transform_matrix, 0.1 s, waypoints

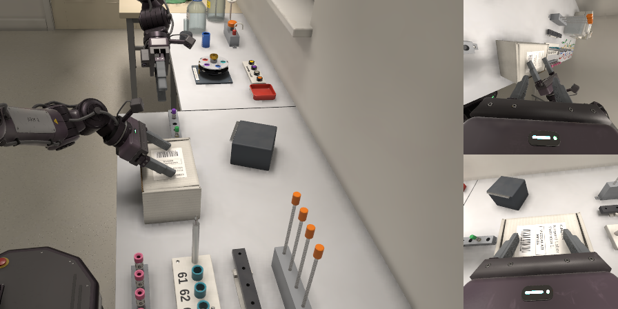R 488 -105 115, 79 2 -61, 2 -100 -1, 92. L 488 35 216, 2 -84 -55, 1 -55 84, 50. Base. Camera 433 -951 776, 19 77 -60, 98 -19 7
right matrix: 0.609 0.022 0.793 0.488 0.008 -1.000 0.021 -0.105 0.793 -0.006 -0.609 0.115; gripper: 0.092
left matrix: 1.000 0.010 0.022 0.488 0.024 -0.547 -0.837 0.035 0.004 0.837 -0.547 0.216; gripper: 0.050
base: 0.000 0.000 0.000

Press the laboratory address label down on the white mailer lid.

right matrix: 0.619 0.019 0.785 0.480 0.014 -1.000 0.013 -0.114 0.785 0.003 -0.619 0.145
left matrix: 1.000 0.003 0.019 0.488 0.018 -0.545 -0.839 0.035 0.008 0.839 -0.545 0.216; gripper: 0.049
base: 0.001 0.000 0.000
